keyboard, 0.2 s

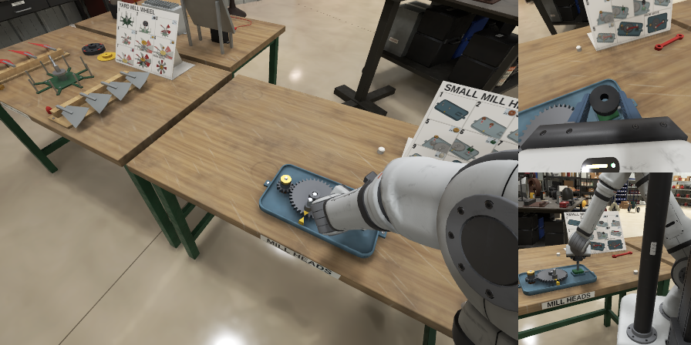R 282 558 386, 62 57 53, 65 0 -76, 51. Base. Head 65 49. Camera 669, 0 75 66, 100 0 0

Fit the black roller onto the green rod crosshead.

> d1 f7 x11
